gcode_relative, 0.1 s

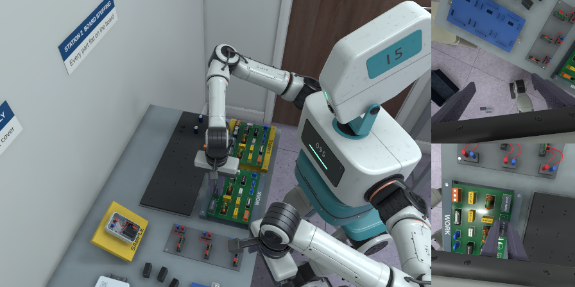R 430 -104 51, 0 0 -100, 82 -57 0, 16. L 436 251 190, 0 0 -100, 0 -100 0, 128. Base. Camera 659 508 1040, -23 -62 -75, -94 34 0

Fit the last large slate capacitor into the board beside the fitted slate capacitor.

T1 G91 G1 X-0.5 Y-0.4 Z-1.0 A0.0 B0.0 C0.0 S11.1
